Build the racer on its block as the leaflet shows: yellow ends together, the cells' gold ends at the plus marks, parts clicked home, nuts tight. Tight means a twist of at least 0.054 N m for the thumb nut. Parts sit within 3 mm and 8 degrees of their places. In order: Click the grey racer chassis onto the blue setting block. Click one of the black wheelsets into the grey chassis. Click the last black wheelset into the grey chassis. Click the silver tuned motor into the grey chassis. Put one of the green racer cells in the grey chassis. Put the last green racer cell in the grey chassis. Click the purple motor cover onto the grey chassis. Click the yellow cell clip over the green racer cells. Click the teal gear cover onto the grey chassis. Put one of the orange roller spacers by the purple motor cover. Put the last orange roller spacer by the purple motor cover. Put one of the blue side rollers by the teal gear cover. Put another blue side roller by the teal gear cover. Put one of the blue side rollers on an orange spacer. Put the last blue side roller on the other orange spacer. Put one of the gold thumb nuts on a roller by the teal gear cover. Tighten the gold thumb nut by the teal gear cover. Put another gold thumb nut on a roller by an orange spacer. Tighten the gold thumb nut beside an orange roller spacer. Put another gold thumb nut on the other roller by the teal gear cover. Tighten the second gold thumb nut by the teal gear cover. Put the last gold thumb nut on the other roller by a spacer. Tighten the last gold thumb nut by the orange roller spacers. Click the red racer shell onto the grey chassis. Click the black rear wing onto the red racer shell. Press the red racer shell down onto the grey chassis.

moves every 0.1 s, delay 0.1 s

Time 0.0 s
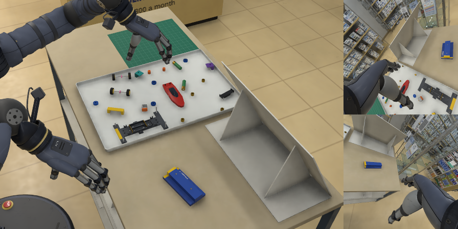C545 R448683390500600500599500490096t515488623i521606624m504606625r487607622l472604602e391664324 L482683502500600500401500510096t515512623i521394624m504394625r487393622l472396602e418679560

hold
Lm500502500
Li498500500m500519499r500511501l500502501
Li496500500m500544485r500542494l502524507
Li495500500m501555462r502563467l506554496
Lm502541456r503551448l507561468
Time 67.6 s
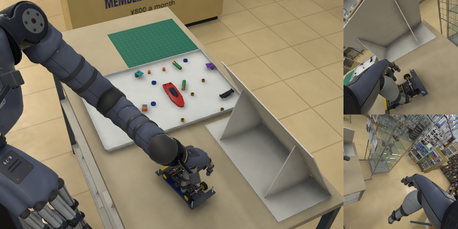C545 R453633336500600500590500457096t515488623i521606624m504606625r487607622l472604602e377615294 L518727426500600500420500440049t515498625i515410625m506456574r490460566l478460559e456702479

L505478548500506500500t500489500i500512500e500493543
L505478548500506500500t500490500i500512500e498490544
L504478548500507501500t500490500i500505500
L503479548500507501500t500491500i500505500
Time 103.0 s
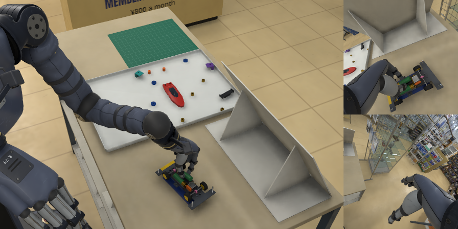C545 R453633337500600500590500457096t515488623i521606624m504606625r487607622l472604602e377615294 L511737435496597475424481438002t516466624i517443626m506455563r490457556l478458551e435713480

Lt500497499i500503499
Lt499501500i500499500
Lt499502500i500498500
Lt500503500i500497500
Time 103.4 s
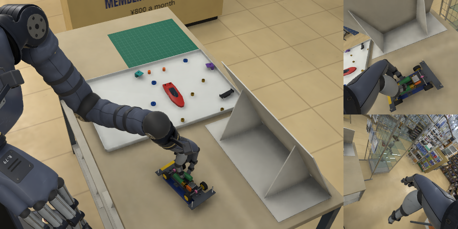C545 R453633337500600500590500457096t515488623i521606624m504606625r487607622l472604602e377615294 L511737435496597475424481438005t516468624i516441626m506455563r490457556l478458551e435713480

Lt500504500i500497500
hold
Lt500504501
hold
Lt500504501
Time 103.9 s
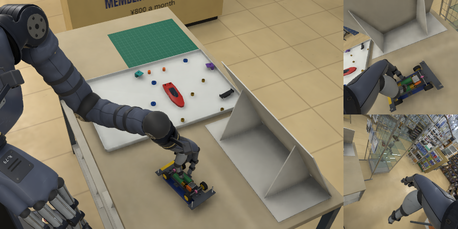C545 R453633337500600500590500457096t515488623i521606624m504606625r487607622l472604602e377615294 L511737435496597475424481438008t516470624i516438626m506455563r490457556l478458551e435713480

hold
hold
L499491499t499504501
L499480501t499504501
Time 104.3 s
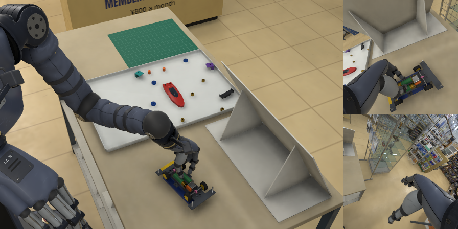C545 R453633337500600500590500457096t515488623i521606624m504606625r487607622l472604602e377615294 L511736435496597475424481438011t516472624i516438626m506455563r490457556l478458551e436713480

L499473512501498499500t499499500i499498500m500500502r500501502l500501502
L497473525502496499500t500500499i499495500m500502506r500502506l500501503
L494482539503495499500t500505500i499491500m500501504r500501504l501503504e497498524
L492493549503493498500m500501507r500503504l501501505e489499533
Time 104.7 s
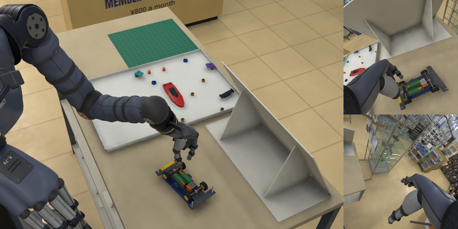C545 R453633336500600500590500457096t515488623i521606624m504606625r487607622l472604602e377615294 L510725445498597477427484434014t515474624i516433626m506456567r490459560l478460554e437712485

L491498553503492498500r500502504
L491498552504493498500m500500505
L492497552504493497500l500500502
L493498552504492497500m500500502r500500502
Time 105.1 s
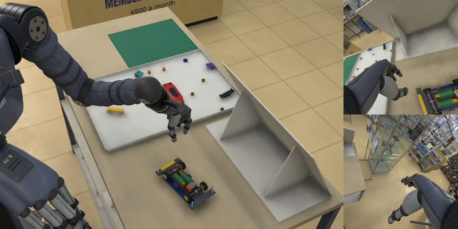C545 R453633337500600500591500457096t515488623i521606624m504606625r487607622l472604602e377615294 L506724468505598482434490425021t515478625i515428626m507457573r490461564l479460558e429712499

L495499553504491498500
L499500553503491498500r500499501e483493525
L503502553503490497500e486493522
L506503553503488497500e489494517
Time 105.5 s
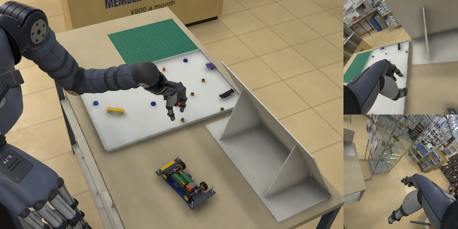C545 R453633337500600500591500457096t515488623i521606624m504606625r487607622l472604602e377615294 L505724488510599487443495418021t515479625i515428626m507457574r490460566l479461559e423710507

L508504552503487497500e493495513
L511504551503487497500e497495510
L513505551502487497500e501495508
L516505551502487497500e505495506
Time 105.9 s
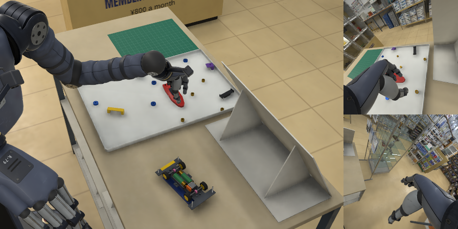C545 R453633337500600500590500457096t515488623i521606624m504606625r487607622l472604602e377615294 L511726514516598493462500408021t515479625i515428626m507457574r490460566l479461559e420707514

L517506550502486496500e509495504
L518507548501485496500e513495503
L520508548501485496500e517495502
L521507548501485496500e521493501
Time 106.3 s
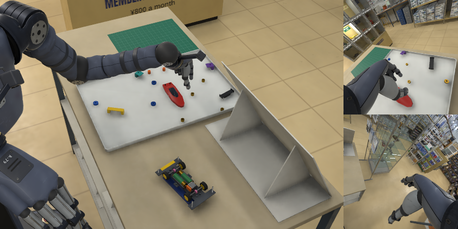C545 R453633337500600500590500457096t515488623i521606624m504606625r487607622l472604602e377615294 L519729535522598499482503402021t515479625i515428626m507457574r490460566l479461559e425705516

L522508547500485496500e524491501
L523508546500485495500e528489501
L524508546500485495500
L525508545500486495500
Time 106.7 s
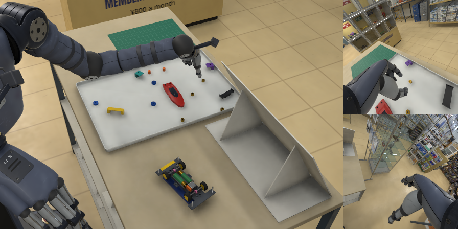C545 R453633337500600500590500457096t515488623i521606624m504606625r487607622l472604602e377615294 L529733556528596503505502400021t515479625i515428626m507457574r490460566l479461559e437700516

L524508542500486496500
L522508537500487496500
L517505529500490496500
L512503520500493497500
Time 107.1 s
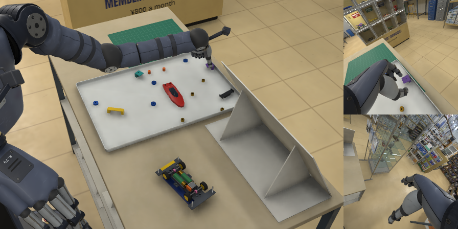C545 R453633337500600500590500457096t515488623i521606624m504606625r487607622l472604602e377615294 L538736572532594508523500403021t515479625i515428626m507457574r490460566l479461559e452691516

L507501510
hold
hold
hold
L500506499t500498500i500501500
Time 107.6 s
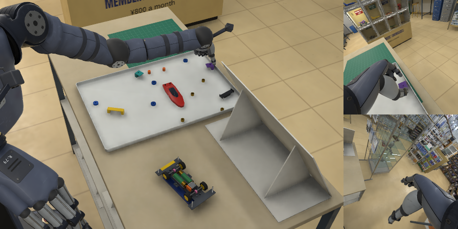C545 R453633337500600500590500457096t515488623i521606624m504606625r487607622l472604602e377615294 L540737575533594509526500403021t515479625i515428626m507457574r490460566l479461559e455688515

L500511499
L500512499
L500511500
L500510500
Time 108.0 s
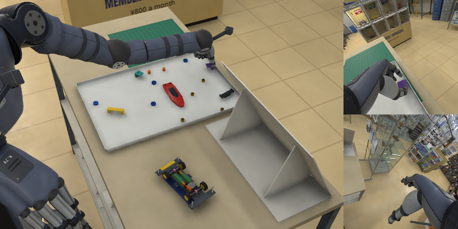C545 R453633337500600500590500457096t515488623i521606624m504606625r487607622l472604602e377615294 L540741575533594509526500403019t515477625i515429626m507457574r490460566l479461559e456688514

L499509500
hold
L500502499
hold
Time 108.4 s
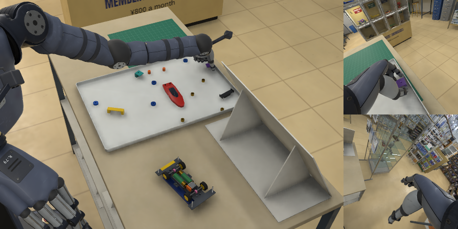C545 R453633337500600500590500457096t515488623i521606624m504606625r487607622l472604602e377615294 L540744575533594509526500403019t515477625i515429626m507457574r490460566l479461559e456688514

Lt500494500i500507500
hold
Lt500494499i500507499
Lt500495499i501507499
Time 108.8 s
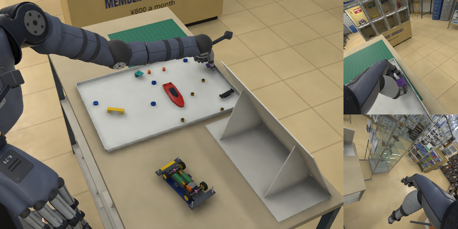C545 R453633337500600500590500457096t515488623i521606624m504606625r487607622l472604602e377615294 L540744575533594509526500403012t515473625i515434626m507457574r490460566l479461559e456688514

Lt500497499i500505499
Lt500493498i501508498m500500499r500500499l500500499
Lt501488497i501512497m500500497r500500497l501500497
hold
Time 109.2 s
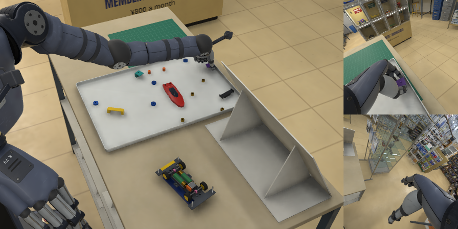C545 R453633337500600500590500457096t515488623i521606624m504606625r487607622l472604602e377615294 L540744575533594509526500403010t515471624i515436626m507457573r490460565l478461559e456688514

Lt501488497i502512496m500500497r500500497
Lm500500497r500500497l501500498
Lm500500497l500500498
Lm500500497r500500497l500500498
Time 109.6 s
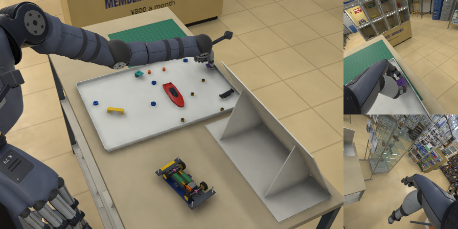C545 R453633337500600500590500457096t515488623i521606624m504606625r487607622l472604602e377615294 L540744575533594509526500403009t515471624i516437625m507457569r490460561l479461555e456688514

Lm500500497r500500497l500500498
L499494500
L498485501i501511497m500500497r500499498l500499498
L495480493500502501500
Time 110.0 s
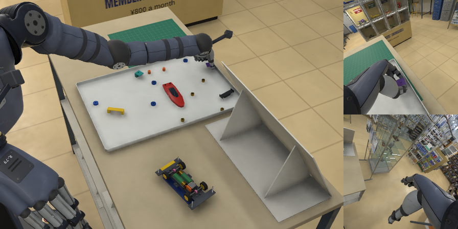C545 R453633337500600500590500457096t515488623i521606624m504606625r487607622l472604602e377615294 L539741575533594509526500403009t515471624i516437625m507456566r490460558l479460553e455688514

L491480478500507501500
L488484462500511501500m500499498r499499499l500499499e467524502
L486488453500514502500e465523501
L485492449499516502500
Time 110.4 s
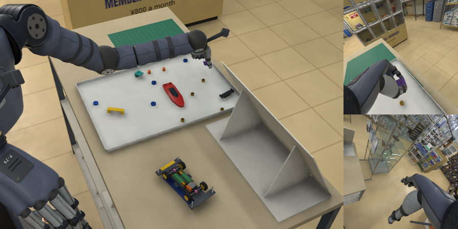C545 R453633337500600500590500457096t515488623i521606624m504606625r487607622l472604602e377615294 L535734560533594505512501401010t515471624i515437625m507456563r490459557l478459551e443697515

L485493448499517501500r500498499l500499499
L485492447499517501500
L485492447499516501500
L486493447499516500500e478510497
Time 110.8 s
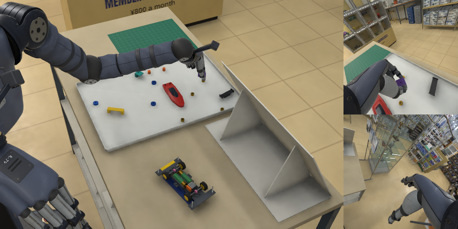C545 R453633337500600500590500457096t515488623i521606624m504606625r487607622l472604602e377615294 L529731540532595497490500400010t515471624i515437625m507455563r490457556l478458551e433703514

L488494446500516500500e481508497
L490495445500515500500e486507494
L491496445499514500500e491507491
L492497445499513500500e494507490
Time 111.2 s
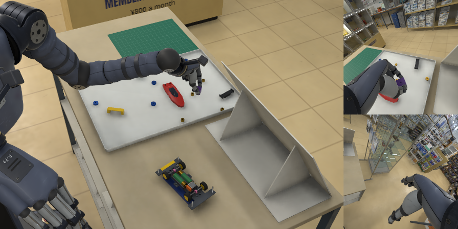C545 R453633337500600500590500457096t515488623i521606624m504606625r487607622l472604602e377615294 L523728514530595490466501406010t515471624i515437625m507455563r490457556l478458551e424708511

L493498445499512500500e498506489
L495497445499512500500
L496498445499511500500
L496499445499511500500
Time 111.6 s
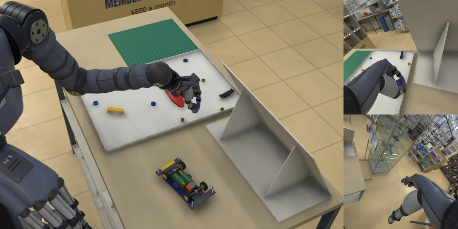C545 R453633337500600500590500457096t515488623i521606624m504606625r487607622l472604602e377615294 L520727490528595484450500413010t515471624i515437625m507455563r490457556l478458551e424711505

L497499445499510500500e507505483
L498499445500510499500
L498500445500509499500
L499500444499509500500
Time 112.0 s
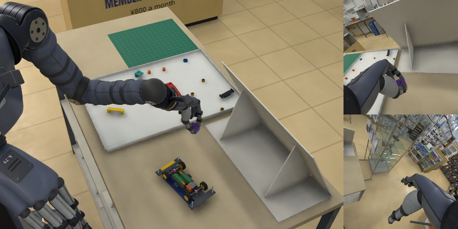C545 R453633337500600500590500457096t515488623i521606624m504606625r487607622l472604602e377615294 L519727466526594480438501421010t515471624i515437625m507455563r490457556l478458551e427713496

L500501444499509500500e512503474
L500501445499508500500e512502474
L500501445499508500500e512501472
L501501446500508499500e511500471
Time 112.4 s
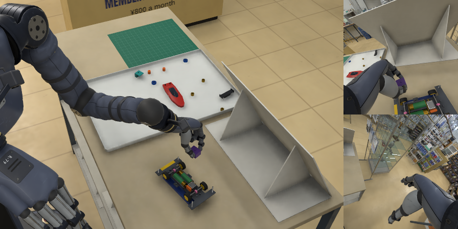C545 R453633337500600500590500457096t515488623i521606624m504606625r487607622l472604602e377615294 L519727445524594477430500428010t515471624i515437625m507455563r490457556l478458551e431714487

L502501448500507499500e512498472
L501501455499506500500e516495482
L501501466499505500500e515494490
L501501481e509496494
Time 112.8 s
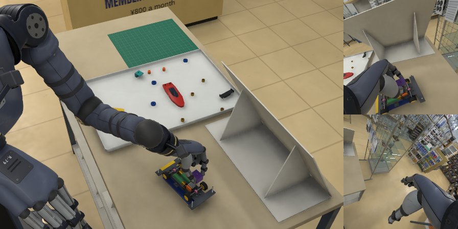C545 R453633336500600500590500457096t515488623i521606624m504606625r487607622l472604602e377615294 L519727423522594474423500436010t515471624i515437625m507455563r490457556l478458551e437713476

L500501492
hold
hold
hold
L500509500500501500500
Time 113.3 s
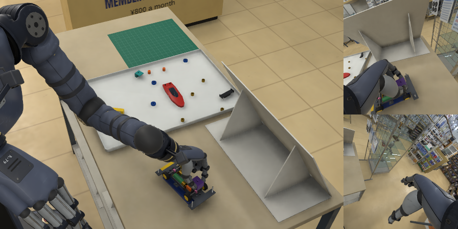C545 R453633337500600500590500457096t515488623i521606624m504606625r487607622l472604602e377615294 L519728420522594474423500437010t515471624i515437625m507455563r490457556l478458551e439712474

L500518500500502500500
L499520501
L500517501
L500513500
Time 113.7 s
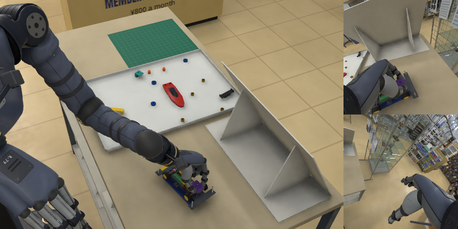C545 R453633337500600500590500457096t515488623i521606624m504606625r487607622l472604602e377615294 L519734420521594473421500438010t515471624i515437625m507455563r490457556l478458551e437713475

L499509500
hold
L500502500
hold
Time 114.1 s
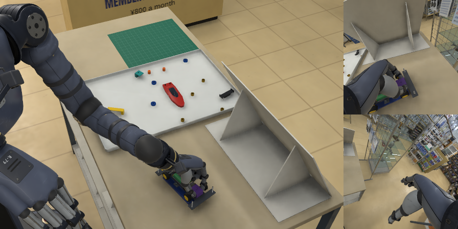C545 R453633337500600500590500457096t515488623i521606624m504606625r487607622l472604602e377615294 L519737420521594473421500438010t516471624i515437625m507455563r490457556l478458551e436713476

hold
Lt500487496i502513496
L500500501t500489497i502511497
Lt500497499i501504499
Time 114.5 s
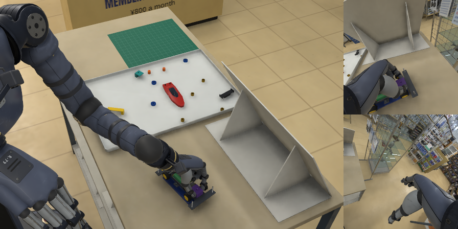C545 R453633337500600500590500457096t515488623i521606624m504606625r487607622l472604602e377615294 L519737420521594473421500438009t516471624i515437625m507455563r490457556l478458551e436713475

Lt500501500i500499500
Lt500502500i500498500
Lt500503500i500496500
Lt500503500
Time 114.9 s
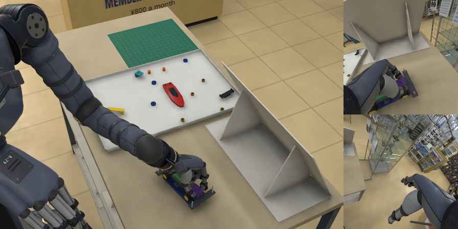C545 R453633337500600500590500457096t515488623i521606624m504606625r487607622l472604602e377615294 L519737420521594473421500438011t516472624i516436625m507455563r490457556l478458551e436713476

Lt499504500i499496500
Li499496500
L500499500t499505501i499495501
L500492500t499505501i499494501
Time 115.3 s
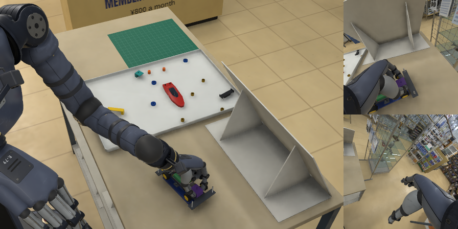C545 R453633337500600500590500457096t515488623i521606624m504606625r487607622l472604602e377615294 L519737420521594473421500438012t516473624i516436625m507455563r490457556l478458551e436713475

L500485500501500501500t498501501i499497501m499501511r500503510l501503509
L500487499503500502500t499495499i500504499m499501510r500503509l501503508
L500495499505500504500t500489498i501511498m500500504r500501503l501501503e512495495
L501500498506500505500t500496500i500504500m500499504r500500503l500500503e514494496
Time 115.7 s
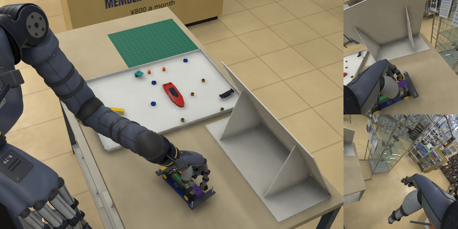C545 R453633337500600500590500457096t515488623i521606624m504606625r487607622l472604602e377615294 L519733420519595476421500438011t515472624i515435625m506457572r490460564l479461558e440712474

L502500498506500505500t500498501i500502501m500500503l500500502
L501500499506500505500t500500501i500501501e515492496
L501499499506501505500t500497500i501504500
L501499499506500505500t500495500i501505500
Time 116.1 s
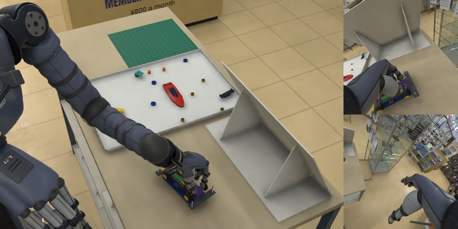C545 R453633337500600500590500457096t515488623i521606624m504606625r487607622l472604602e377615294 L519733420512598485421500438005t515468624i516439626m506457574r490460566l479461559e446709472

L501500498506500505500e511493492
L501500498506500505500t500495499i500505499m500500499r500500499
L501499499506500505500t500498500i500501500m500499500r500499500
L501499499506500504500r500500501
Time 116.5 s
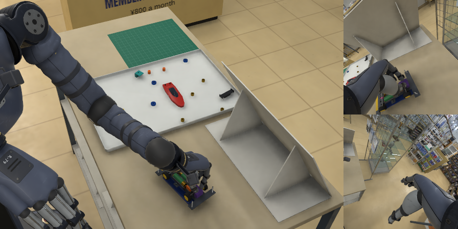C545 R453633337500600500590500457096t515488623i521606624m504606625r487607622l472604602e377615294 L519733419504600494421500438000t515462624i516445625m506457574r490460566l479461560e450706468

L501499499505500504500m500500501r500500501
hold
L500501500501500501500
L500505500
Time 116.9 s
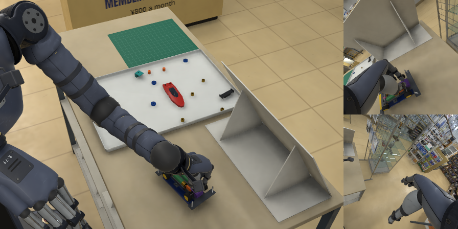C545 R453633337500600500590500457096t515488623i521606624m504606625r487607622l472604602e377615294 L520733419500600500421500438000t515462624i516444626m506456575r490460567l479461560e451705466

L500508500
L499509500
L499511500
hold
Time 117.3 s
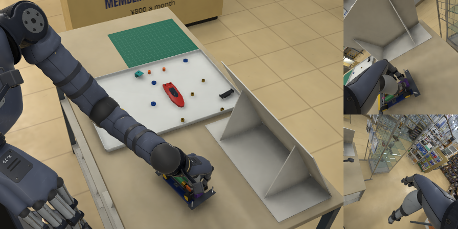C545 R452633337500600500590500457096t515488623i521606624m504606625r487607622l472604602e377614294 L520734419501600500421501438000t515462624i516444625m506456575r490460567l479461560e451705466

hold
Lt500501500
hold
L499509501i499499500
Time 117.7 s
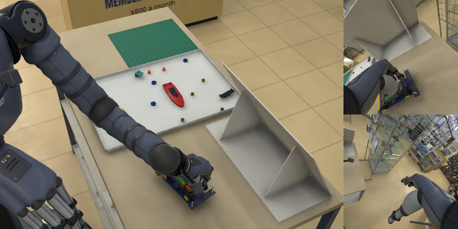C545 R452633337500600500591500457096t515488623i521606624m504606625r487607622l472604602e377615294 L520735419501600500421501438000t515463624i516444625m506456575r490460567l479461560e451705466

L499500501
L499490504500501501500t501505500i499494500
L497484520500504500500t500513500i498485500
L493484539500507500500t500520500i499479500
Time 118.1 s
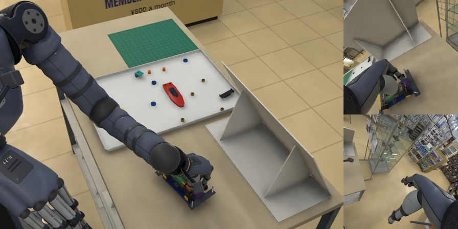C545 R453634336500600500590500457096t515488623i521606624m504606625r487607622l472604602e377615294 L520732420500600500420500439001t515465624i516441625m506456575r490460567l479461560e451706469

L491490551500509500500t500525500i500475500e492504553
L491495555500510500500t500522500i500480500e488501558
L492498555500510501500t500514500e483497559
L491498555500510501500
